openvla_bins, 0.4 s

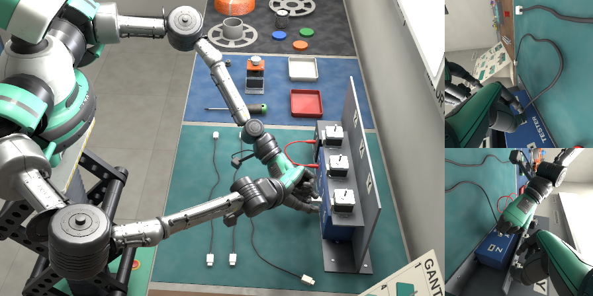R 208 122 1085, 81 46 36, 7 -68 73, 13, tips 15 28 124, 15 67 126, 6 44 74, -10 40 66, -22 39 59. L 217 129 1211, 81 46 36, 8 -70 71, 0, tips 17 -36 124, 17 -51 125, 7 -45 64, -10 -43 57, -22 -42 52. Base. Camera 1840, 0 -73 -68

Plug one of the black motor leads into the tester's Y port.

128 128 128 128 128 128 34 128 128 128 128 128 128 128 128 128 128 128 128 128 128 128 131 128 128 128 128 128 0 128 127 127 129 129 126 128 128 127 128 127 127 128 128 128 128 128 128
